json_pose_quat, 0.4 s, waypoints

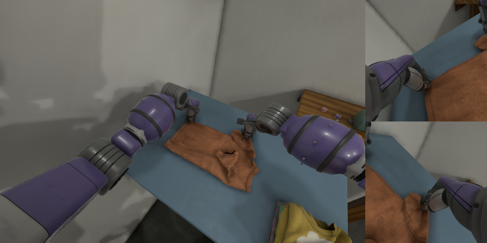R 587 -190 20, -2 4 -100, 99 -14 -3, 0, tips 13 40 125, 22 49 125, 5 52 126, -13 47 122. L 642 35 19, -4 -4 -100, -93 36 3, 0, tips 14 -41 124, 22 -48 125, 5 -52 126, -12 -47 122. Base. Head 8 48. Camera 152 11 545, 66 9 -74, 14 -99 0
{"right": {"position": [0.587, -0.190, 0.020], "rotation": [0.022, -0.754, -0.657, -0.003], "gripper": 0.000, "thumb": [0.013, 0.040, 0.125], "index": [0.022, 0.049, 0.125], "middle": [0.005, 0.052, 0.126], "ring": [-0.013, 0.047, 0.122]}, "left": {"position": [0.642, 0.035, 0.019], "rotation": [0.029, 0.565, -0.825, 0.005], "gripper": 0.000, "thumb": [0.014, -0.041, 0.124], "index": [0.022, -0.048, 0.125], "middle": [0.005, -0.052, 0.126], "ring": [-0.012, -0.047, 0.122]}, "base": [0.000, 0.000, 0.000], "head": [0.139, 0.836]}

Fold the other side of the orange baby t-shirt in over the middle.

{"right": {"position": [0.580, -0.185, 0.045], "rotation": [0.008, -0.761, -0.649, -0.023], "thumb": [0.022, 0.086, 0.097], "index": [0.018, 0.022, 0.110], "middle": [0.005, 0.036, 0.118]}, "left": {"position": [0.635, 0.038, 0.033], "rotation": [0.016, 0.564, -0.825, 0.023], "thumb": [0.022, -0.084, 0.097], "index": [0.017, -0.023, 0.110], "middle": [0.005, -0.036, 0.117]}}
